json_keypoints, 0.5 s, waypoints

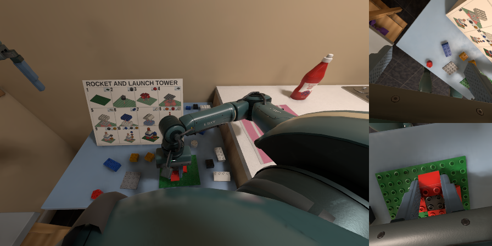R 275 -100 850, -18 11 -98, 40 92 3, 30. L 559 208 1141, 0 1 -100, 0 -100 -1, 110. Base. Head -30 46. Camera 99 -40 1309, 60 -35 -72, -50 -87 0
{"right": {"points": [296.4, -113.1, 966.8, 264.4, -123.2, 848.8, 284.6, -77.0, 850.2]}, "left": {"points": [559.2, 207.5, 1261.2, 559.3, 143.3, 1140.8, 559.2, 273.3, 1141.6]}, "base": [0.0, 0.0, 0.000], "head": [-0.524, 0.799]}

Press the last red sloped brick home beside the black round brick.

{"right": {"points": [291.2, -110.0, 960.7, 266.0, -117.8, 841.9, 281.3, -81.0, 843.0]}, "left": {"points": [559.1, 207.4, 1261.3, 559.2, 143.1, 1140.9, 559.1, 273.1, 1141.8]}}
